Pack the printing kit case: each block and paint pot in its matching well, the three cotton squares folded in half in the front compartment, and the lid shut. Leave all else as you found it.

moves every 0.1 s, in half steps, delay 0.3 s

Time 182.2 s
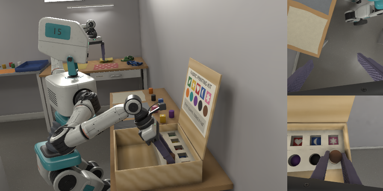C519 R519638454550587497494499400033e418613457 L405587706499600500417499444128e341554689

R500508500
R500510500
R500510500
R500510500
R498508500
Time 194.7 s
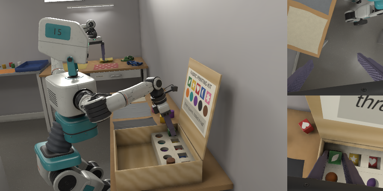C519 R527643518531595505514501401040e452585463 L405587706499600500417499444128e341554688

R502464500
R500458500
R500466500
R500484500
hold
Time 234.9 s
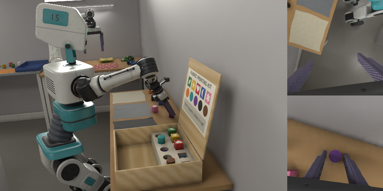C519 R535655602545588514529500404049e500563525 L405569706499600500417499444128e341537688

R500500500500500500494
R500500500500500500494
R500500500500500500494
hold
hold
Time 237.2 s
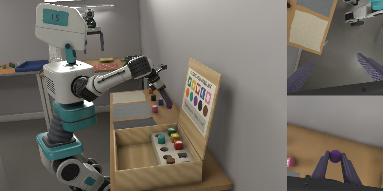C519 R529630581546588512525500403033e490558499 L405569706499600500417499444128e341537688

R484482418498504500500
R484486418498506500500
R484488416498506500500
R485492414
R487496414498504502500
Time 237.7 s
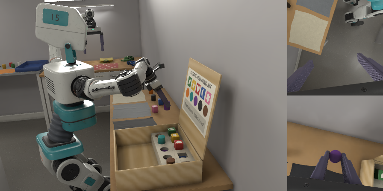C519 R525624561546588511522501402033e482568482 L405569706500600500417499444128e341537688

R487498414498506502500e460600476
R487498414498506500500e455596483
R485498412e453584489
R487498412498504500500e447562487
R487500412498504502500e440540482
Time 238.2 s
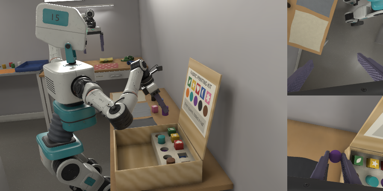C519 R520623538546588509518501402033e470597470 L405569706499600500417499444128e341537688

R489498412498506502500e438524480
R491498413e432512477
R491498413498504500500e428504477
R493498413498504500500e432502481
R495502415498504500500e443512490
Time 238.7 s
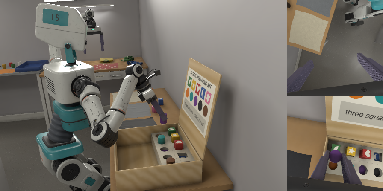C519 R517622514546588508515501401033e455613465 L405569706499600500417499444128e341536688

R496510417
R498522425
R499538446
R501548468
R499550488
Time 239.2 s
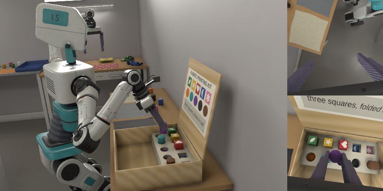C519 R515623491547588506513500401033e438616462 L405569706499600500417499444128e341537688

R498542498
R500530500
R500520502
hold
hold
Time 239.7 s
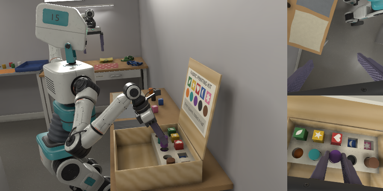C519 R515636485547588505512500401033e427624465 L405569706500600500417499444128e341537688

R500500500502500500500
hold
hold
hold
R502500500
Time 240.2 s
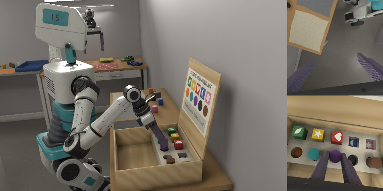C519 R515637485546588506512500401033e426624465 L405569706499600500417499444128e341537688

R502504500
R500508500
R500510500
R500510500
R500510500
R500510500
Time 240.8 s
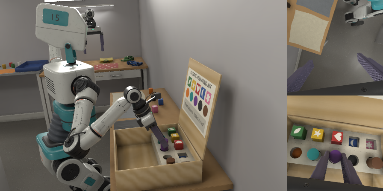C519 R515639485547588506512500401033e426625465 L405569706499600500417499444128e341537688

R500510500
R500510500
R500510500
hold
hold
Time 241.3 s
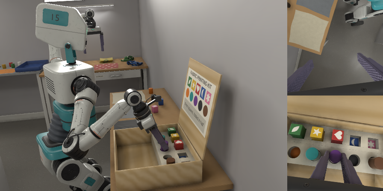C519 R515642485547588506512500401033e424626466 L405569706499600500417499444128e341537688

hold
R500500500500500500510
R500500500500500500507
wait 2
R500496500
R500488500
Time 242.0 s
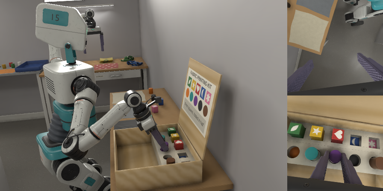C519 R515643485547588506512500401042e424626466 L405569706499600500417499444128e341537688

R500480500
R500472500
R500464500
R500458500
R500464500
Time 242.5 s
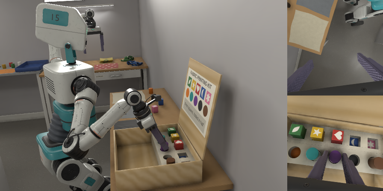C519 R515640485547588506512500401040e425625465 L405569706499600500417499444128e341537688

R500482500
R500496500
hold
hold
R501488512500500500503
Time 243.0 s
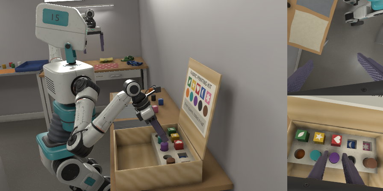C519 R515631485547588506512500401040e430622464 L405569706499600500417499444128e341537688

R500476524500500500507
R496466536
R497462548500500500509
R496464560500498502500
R493468572500496504500
R490472579499496506500
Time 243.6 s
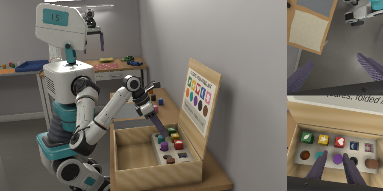C519 R515627490547588506512500401047e434620463 L405569706499600500417499444128e341537688

R490476581499494508500
R490478583499494508500e560442502
R488480583499494506500
R488482583499494506500
R488484583499494508500
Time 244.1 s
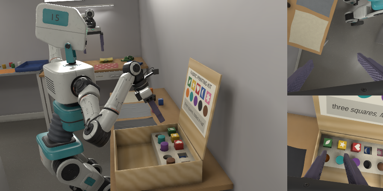C519 R513618510543590506515500401049e450609462 L405569706499600500417500444128e341536688

R488486583499494508500
R486488583499494506500
R486492583501494506500
R486494581501494506500
R487496573499496506500
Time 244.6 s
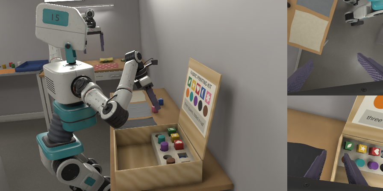C519 R509613533536593506520499402049e468591468 L405569706499600500417500444128e341536688

R488498563500496504500
R491498549502496502500e519462528
R492500537502498502500e512468521
R496498520
R499500506
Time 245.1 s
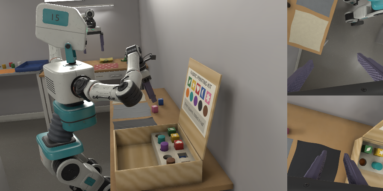C519 R505612555531595507525499403049e482573481 L405569706499600500417500444128e341537688

hold
hold
hold
hold
R502500498
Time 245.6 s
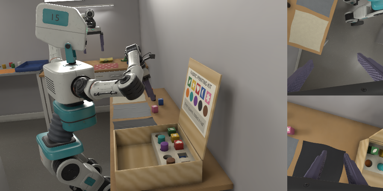C519 R504612559530595508525500403049e483571482 L405569706499600500417499444128e341536688

R502500496502502502500
R505500492502504502500
R505500490502506502500
R507502491504508502500e489500489
R507502489504508502500e486502482
R507502487506508503500e487508487
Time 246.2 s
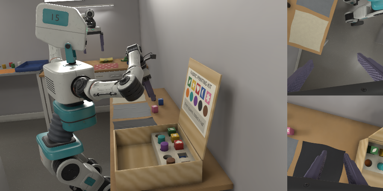C519 R505612558529595508524501403049e483572481 L405569706499600500417499444128e341537688

R509504487508510505500e486512482
R511506487508512505500e487514485
R509506487508512505500e488518483
R509508487509512507500e487520485
R509510489511512507500e487526485
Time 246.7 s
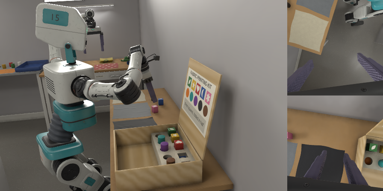C519 R508613554527596511513508401049e479575477 L405569706500600500417499444128e341537688

R509512491513512507500e487530487
R509514495513510509500e487530487
R506516501515510510500
R506518505515510512500
R505518511517508512500e496538496 Le500502500
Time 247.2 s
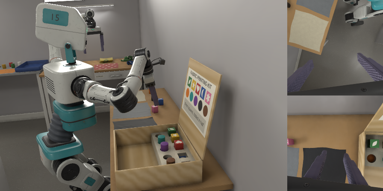C519 R510615551522596519502519402049e476580473 L405569706499600500417499444128e341536688

R502518518519506512500e500546500 Le500502500
R501518528519504514500e506550505
R501520534519502514500e509546511
R498518542519500514500e511544513
R495516550517496514500e520544524
